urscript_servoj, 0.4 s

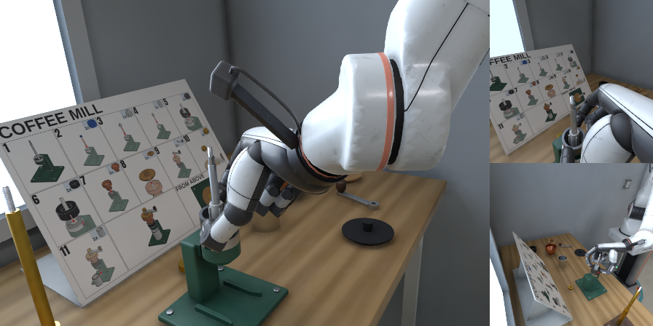R joints -46 18 129 105 -57 24, 572 265 920, 56 29 -77, 56 -82 10, 22, tips 24 37 155, 24 96 156, 9 63 89, -14 60 80, -31 59 73. Torso joints 507. Base. Camera 230 577 1168, 62 -70 -35, -77 -64 -8
servoj([-0.8018, 0.3138, 2.2600, 1.8256, -0.9877, 0.4132])
rq_move(215)
set_thumb([0.024, 0.037, 0.155])
set_index([0.024, 0.096, 0.156])
set_middle([0.009, 0.063, 0.089])
set_ring([-0.014, 0.060, 0.080])
set_little([-0.031, 0.059, 0.073])
set_torso([0.507])
set_base([0.000, 0.000, 0.0000])

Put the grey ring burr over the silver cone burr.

servoj([-0.8061, 0.3285, 2.2600, 1.8182, -0.9894, 0.4326])
rq_move(243)
set_thumb([0.025, 0.047, 0.152])
set_index([0.026, 0.086, 0.152])
set_middle([0.009, 0.064, 0.090])
set_little([-0.030, 0.059, 0.073])
